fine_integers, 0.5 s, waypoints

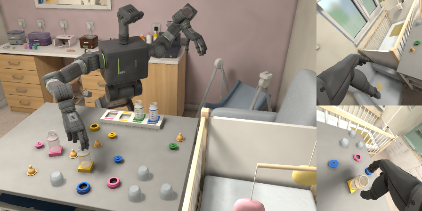R 675 -438 145, 0 0 -100, 99 10 0, 69, tips 14 5 124, 24 89 126, 6 89 125, -10 41 66, -21 39 60. L 401 287 346, 17 4 -98, -96 -20 -17, 96, tips 15 12 123, 21 -106 124, 4 -106 125, -13 -107 122, -28 -104 102. Base. Camera 1711 -570 848, -79 38 -47, 44 90 -2
67471,-43836,14519,-21013,-23346,-8,6902,1445,484,12421,2422,8923,12552,632,8851,12506,-986,4064,6648,-2111,3878,5961,40138,28724,34619,-23310,18904,-1650,9600,1503,1197,12309,2111,-10564,12424,401,-10618,12530,-1256,-10691,12154,-2816,-10436,10223,0,0,0

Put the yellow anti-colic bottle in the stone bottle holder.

67485,-43673,12195,-21012,-23345,-9,5796,1545,1084,12421,2322,8423,12552,632,8351,12506,-989,4070,6649,-2128,3922,5922,40134,28736,34617,-23315,18905,-1667,9600,1503,1197,12309,2111,-10564,12424,401,-10618,12530,-1256,-10691,12154,-2816,-10436,10223,2,9,1
